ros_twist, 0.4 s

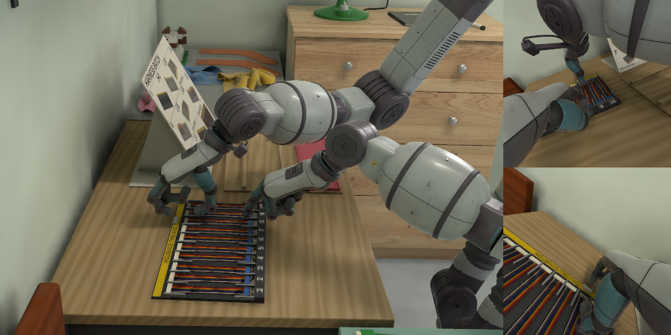R 720 39 19, 0 0 -100, 100 6 0, 26, tips 24 26 133, 25 90 135, 9 55 93. L 508 72 31, -2 -25 -97, -100 2 1, 0, tips 44 -96 117, 41 -136 150, 7 -50 81. Base. Camera 594 1237 697, -1 -91 -42, -100 0 3

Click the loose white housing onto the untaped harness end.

right_twist: {linear: {x: 0.002, y: 0.000, z: -0.002}, angular: {x: 0.01, y: 0.04, z: -0.05}}
right_gripper: {position: 0.026}
right_thumb: {thumb_x: 0.000, thumb_y: 0.000, thumb_z: 0.000}
right_index: {index_x: 0.000, index_y: 0.000, index_z: 0.000}
right_middle: {middle_x: 0.000, middle_y: 0.000, middle_z: 0.000}
left_twist: {linear: {x: 0.000, y: 0.000, z: -0.010}, angular: {x: 0.00, y: 0.00, z: 0.00}}
left_gripper: {position: 0.000}
left_thumb: {thumb_x: 0.000, thumb_y: 0.000, thumb_z: 0.000}
left_index: {index_x: 0.000, index_y: 0.000, index_z: 0.000}
left_middle: {middle_x: 0.000, middle_y: 0.000, middle_z: 0.000}
cmd_vel: {linear: {x: 0.000, y: 0.000}, angular: {z: 0.000}}
